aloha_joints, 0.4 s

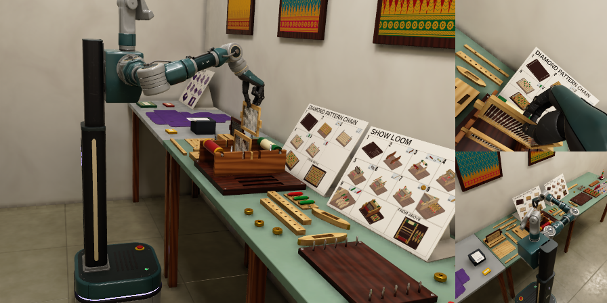R joints 106 90 -89 107 85 -71 17, 483 -417 1076, 0 0 -100, 100 2 0, 4, tips 15 38 125, 24 56 125, 6 56 126, -10 43 56, -22 42 51. Torso joints 671. Base. Camera -195 -2113 1348, 32 92 -25, 95 -31 5
[1.858, 1.569, -1.549, 1.870, 1.476, -1.243, 0.302, 0.04, 0.015, 0.038, 0.125, 0.024, 0.056, 0.125, 0.006, 0.056, 0.126, -0.010, 0.043, 0.056, -0.022, 0.042, 0.051, 0.671, 0.000, 0.000, 0.000]

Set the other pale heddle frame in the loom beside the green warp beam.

[1.788, 1.605, -1.590, 1.886, 1.444, -1.136, 0.293, 0.00, 0.015, 0.048, 0.121, 0.023, 0.051, 0.124, 0.006, 0.050, 0.123, -0.010, 0.044, 0.055, -0.021, 0.041, 0.051, 0.671, 0.000, 0.000, 0.000]
